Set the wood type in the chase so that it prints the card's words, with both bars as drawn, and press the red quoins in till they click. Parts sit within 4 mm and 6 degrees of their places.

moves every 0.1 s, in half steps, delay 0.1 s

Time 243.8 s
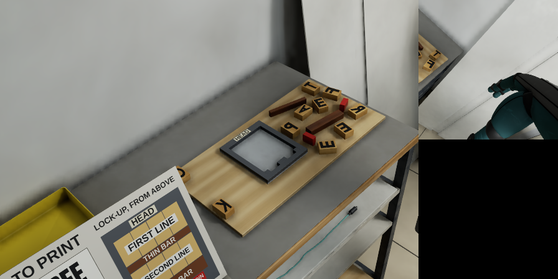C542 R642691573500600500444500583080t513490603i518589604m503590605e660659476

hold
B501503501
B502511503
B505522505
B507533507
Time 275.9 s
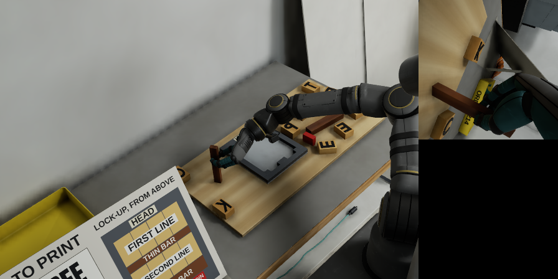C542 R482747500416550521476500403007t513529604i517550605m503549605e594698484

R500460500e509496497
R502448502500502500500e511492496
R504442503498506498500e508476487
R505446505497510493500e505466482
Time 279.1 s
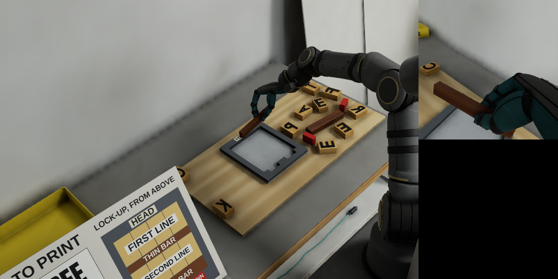C542 R515743531466587464427500568007t513530604i517550605m504549606e586675469

R509586507493516507500
R505564505495510505500
R504534503
hold
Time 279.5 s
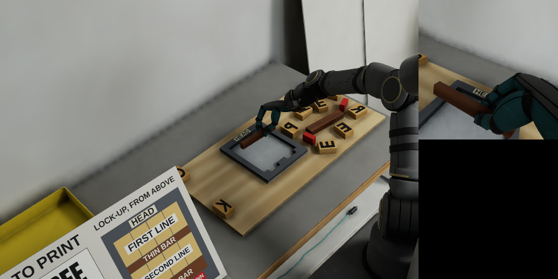C542 R516756532460584463432500574007t513530604i517550605m504549606e589680473

Rt500512496i500491497m500494497
hold
hold
R498504498506498503500
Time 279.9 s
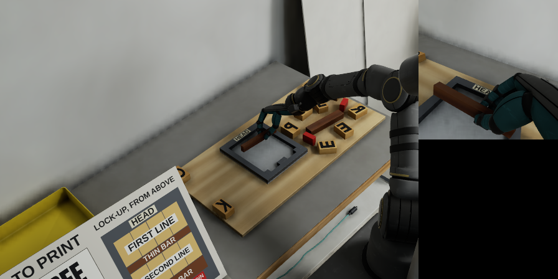C542 R516756532460584463432500574007t513529604i517549605m504548605e590680473

R499512496511496508500
R499516496511496508500
R500518498507498505500
R500518500
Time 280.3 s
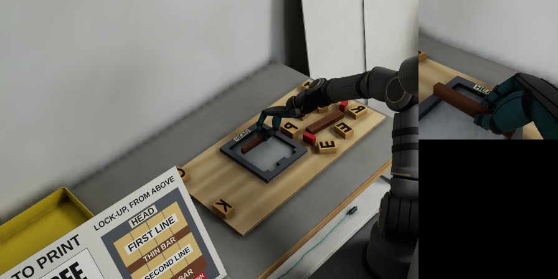C542 R516758532458584467431494572007t513529604i517549605m504548605e593682474

R500518500
R504514503
R505508505502500500500
R505508505505498497500
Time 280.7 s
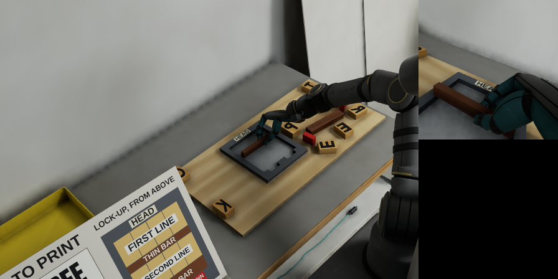C542 R516761532457584468431493572007t513529604i517549605m504548605e594684476

R500508502507498493500
R498508500507500493500
R498506500
hold
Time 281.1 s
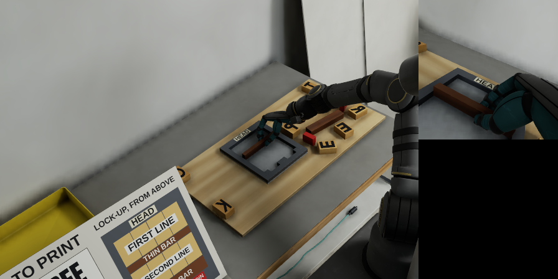C542 R516763532460587471430492571007t513529604i517549605m504548605e593683475

hold
hold
R500500500t500510497i500494498m500496498
R500502500t500503499i500498499m500499499
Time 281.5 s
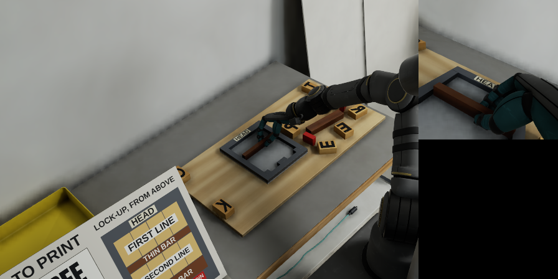C542 R516763532460587471430492571007t513529604i517549605m504548605e593683475

Rt500499500i500501500m500501500
Rt500499500i500501500m500501500
Rt500499500i500502500m500502500
Rt500498500i500503500m500503500
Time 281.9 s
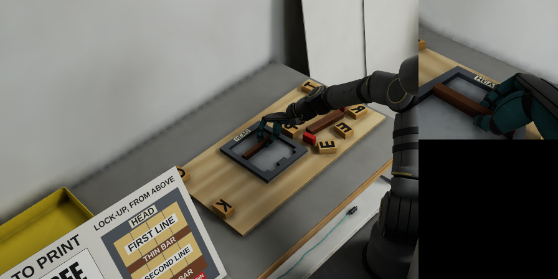C542 R516763532460587471430492571011t513527605i517551605m504550605e593683476

R500492500t500497500i500503500m500504500
R500480500
R500464500m500502500
R502450500500500498500t500498500i500502500m500502500
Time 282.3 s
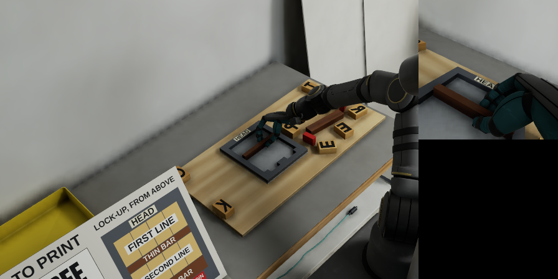C542 R516760532460587471430492571017t513524605i518554605m504554605e593682474

R514446502503502496500t500493500i500507500m500507500
R534450505505504493500t500488500i500513500m500513500
R572464509508508485500t500484500i500516500m500516500
R605478514513512478500t500485500i500514500m500514500
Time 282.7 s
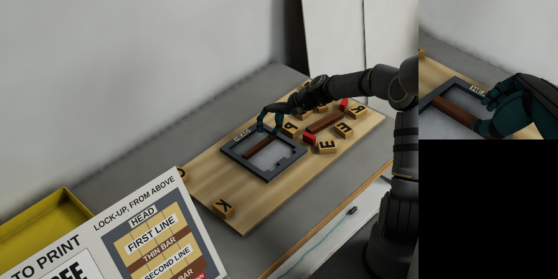C542 R522752533464590475432493573040t513514605i518566605m504566605e592675468

R631490517516516472500i500509500m500509500
R642498521519516468500
R649504520517516466500
R649508520517518466500
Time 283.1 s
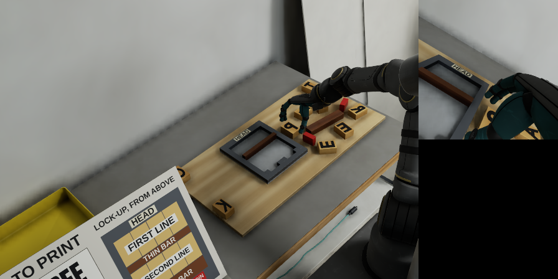C542 R543751537476596486437496578058t513504605i518575605m503575605e595669459

R643516519515518468500
R631522519515516470500
R601522515510512475500
R569516510507508483500
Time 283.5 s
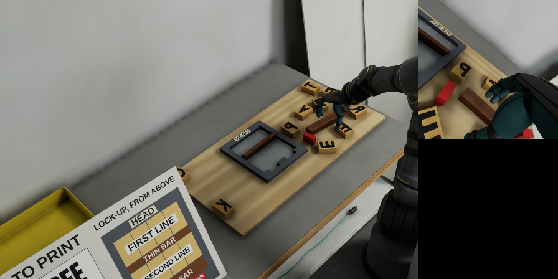C542 R571754541496600498446499584059t513503605i518575605m503575605e597667455

R534510505503504490500
hold
hold
hold
